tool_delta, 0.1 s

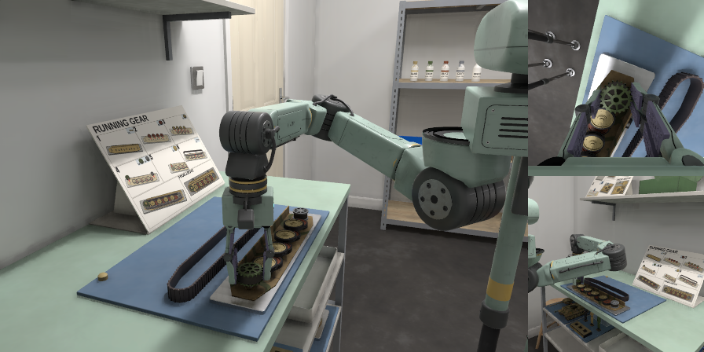R -29 360 610, 0 100 -1, -100 0 2, 46. Base. Camera 417, 0 29 96, 100 1 0

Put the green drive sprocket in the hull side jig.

R500500510500500500492 B500500500
